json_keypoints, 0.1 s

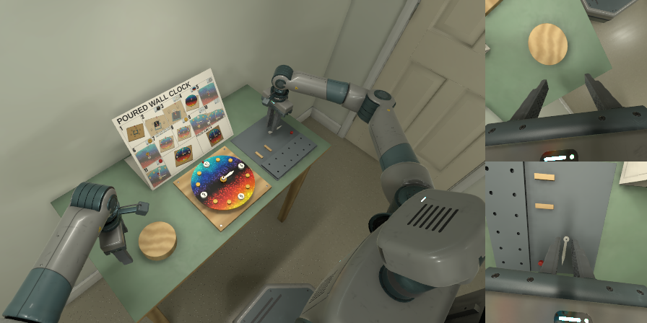R 648 -454 39, -1 1 -100, 99 -10 -1, 23. L 586 285 155, 0 0 -100, -90 44 0, 80. Base. Camera 198 318 980, 35 -47 -81, -73 -68 8
{"right": {"points": [648.6, -454.6, 159.1, 626.7, -451.6, 39.3, 669.3, -456.0, 39.0]}, "left": {"points": [585.8, 284.9, 275.1, 540.8, 306.6, 155.1, 630.9, 263.0, 155.1]}, "base": [0.0, 0.0, 0.000]}

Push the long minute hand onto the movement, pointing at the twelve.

{"right": {"points": [648.8, -455.9, 153.4, 627.2, -453.3, 33.5, 669.8, -457.7, 33.4]}, "left": {"points": [585.9, 285.2, 275.0, 540.9, 306.7, 155.0, 630.9, 263.1, 155.1]}, "base": [0.0, 0.1, 0.000]}
